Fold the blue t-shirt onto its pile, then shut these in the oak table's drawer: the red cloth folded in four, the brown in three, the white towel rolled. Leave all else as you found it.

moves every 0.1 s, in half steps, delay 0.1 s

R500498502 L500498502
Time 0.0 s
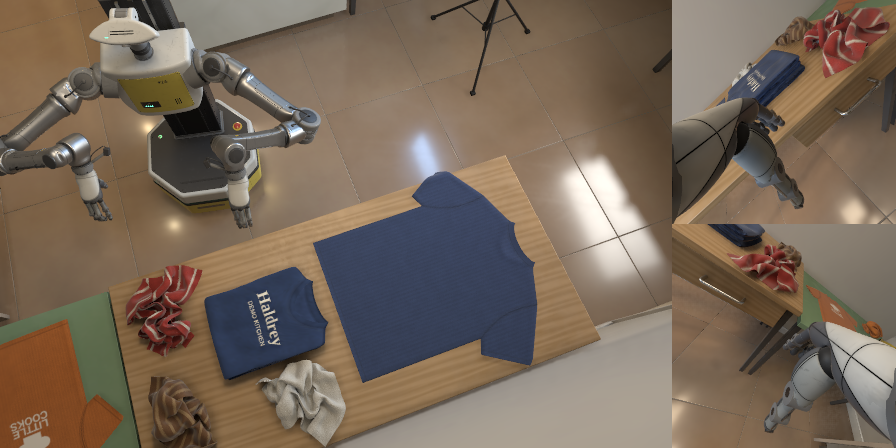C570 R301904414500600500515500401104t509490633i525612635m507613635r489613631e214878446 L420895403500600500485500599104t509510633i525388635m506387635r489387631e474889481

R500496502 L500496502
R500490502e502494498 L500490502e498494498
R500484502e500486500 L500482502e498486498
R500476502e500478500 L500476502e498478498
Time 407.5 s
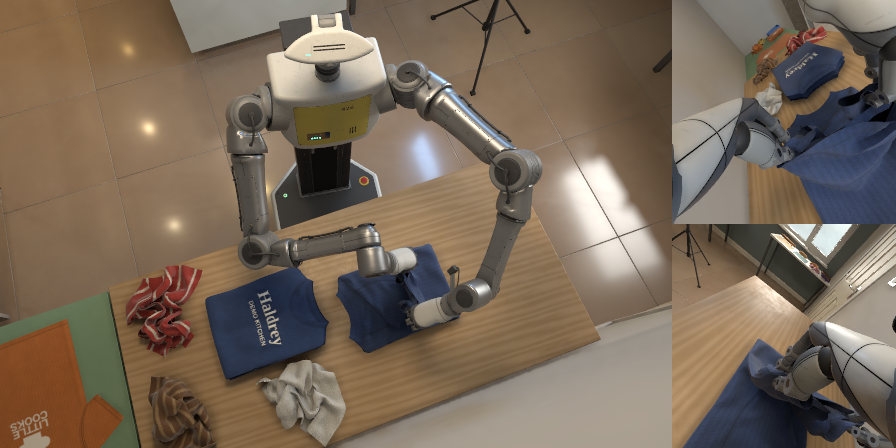C570 R550869347500600500595500533000t516538635i525553635m508553636r489551632e446845353 L563869307500600500594500533000t518455635i524440635m506442636r489446631e612776383

Rt502523492 Lt502477490
Rt502523492 Lt502477490
Rt502523491 Lt502477490
Rt502523491 Lt502477490
Rt502523491 Lt502477490
R488510501498500504500t502523491 L488510501498500504500t502477490
R476526499497500510500t502523491 L478526495497500510500t502477490
R470534498497500512500t502523491 L474536495497500512500t502477490
R468536496496500514500t502523492 L473536493494500513500t502477490
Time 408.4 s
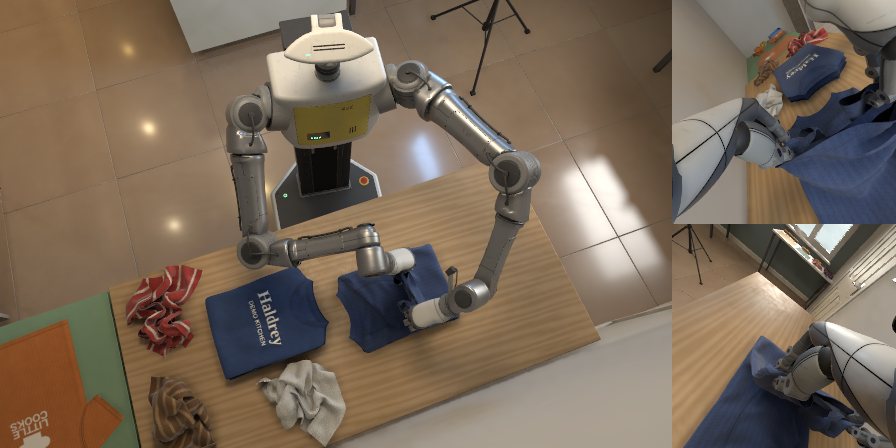C570 R547872347496600499594504533000t516538634i525553635m508553636r489551632e445846353 L561872306497600499594504533000t518455635i524440635m506442636r489446631e613780383

R468536498494500513500t502523492 L473534493494500513500t502477490
R470534498494500513500t502523492 L472534495494500513500t502477490
R470534500494500513500t502523491 L472534497494500513500t502477490
R472532499497500512500t502523491 L474534497494500513500t502477490
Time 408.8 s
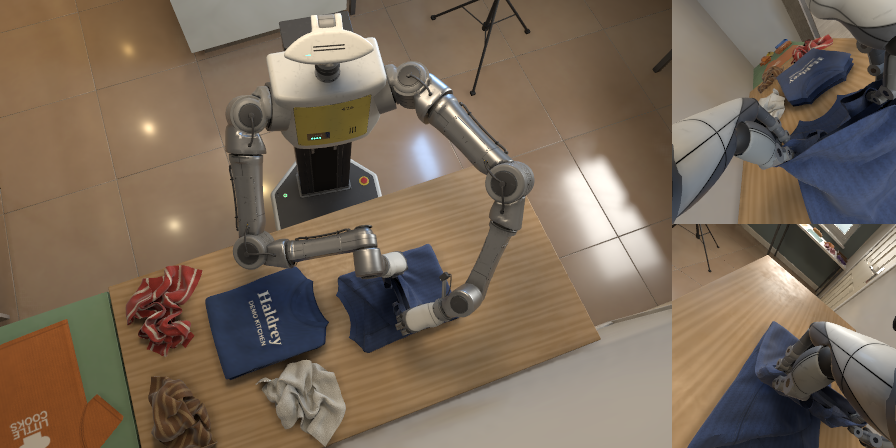C570 R540880346486599495594514532000t516538635i525553635m508553636r489551632e442846354 L555880304487599495594514532000t518455635i524440635m506442636r489446631e613791382

R480522500497500508500t502523491 L482522498t503477490
Rt502523491 L492508499t503477490
Rt502523491 Lt502477490
Rt502523491 Lt502477490
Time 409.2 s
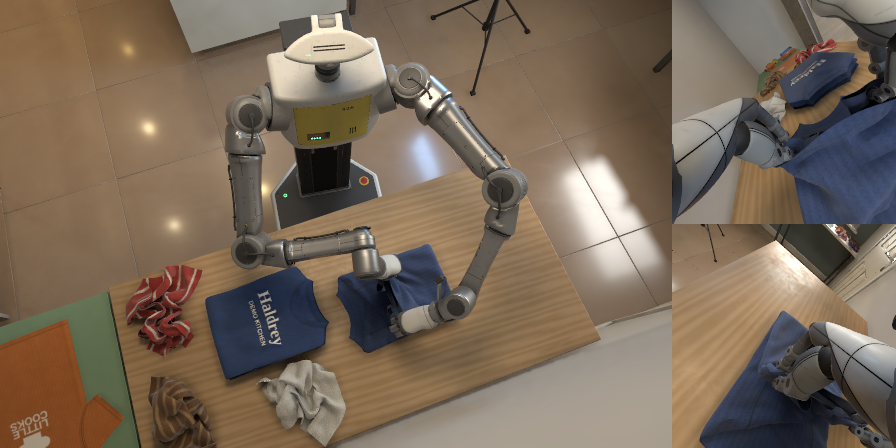C570 R536885345481598493593521532000t516538635i525553635m507553636r489551632e440847354 L551885303481598493593520532000t518455635i524440635m506442636r489446631e613799382

R498498502t502523491 Lt502477490
Rt502523491 Lt502477490
Rt502523491 Lt502477490
Rt502523491 Lt502477490
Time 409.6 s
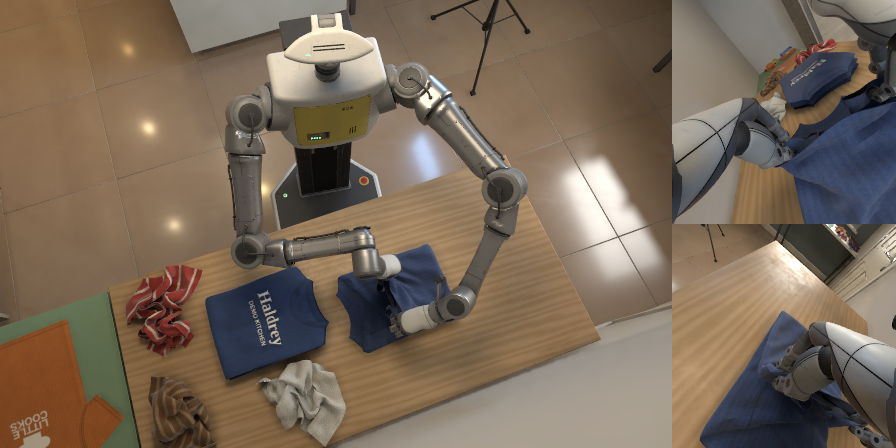C570 R536885345481598493593521532000t516538635i525553635m507553636r489551632e440847354 L551885303481598493593521532000t518455635i524440635m506442636r489446631e613799382

Rt502523491 Lt502477490
Rt502523491 Lt502477490
Rt502523492 Lt502477490
Rt502523492 Lt502477490
Rt503523491 Lt502477490
Rt503523491 Lt502477490
Rt503523491 Lt502477490
Rt503523491 Lt502477490
Rt502523491 Lt502477490
Rt502523491 Lt502477490
Rt502523491 Lt502477490
Rt502523492 Lt502477490
Rt502523492 Lt502477490
Rt503523491 Lt502477490
Rt503523491 Lt502477490
Rt503523491 Lt502477490
Rt503523491 Lt502477490
Rt502523491 Lt502477490
Rt502523491 Lt502477490
R486510498500500504500t502523491 L486510498500500504500t502477490
R467528492497500510500t502523492 L467530492497500510500t502477490
R453542488495500511500t502523492 L453542488495500511500t502477490
R449546488495500511500t502523491 L449544486494500513500t502477490
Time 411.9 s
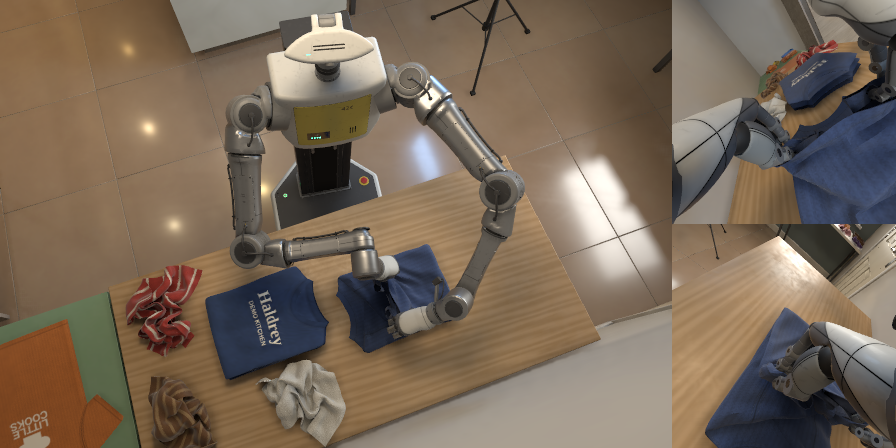C570 R533888344477597492592524532000t516538634i525553635m507553636r489551632e438847355 L548888302477597492592524531000t518455635i524439635m506442636r489446631e611804381

R453542488497500512500t502523491 L453542488495500511500t502477490
R461536489497500512500t503523491 L461536491497500510500t502478490
R465532490497500510500t502523491 L467532492497500510500t502478490m500509496
R467532492497500508500t502523491 L467532492495498509500t502478490
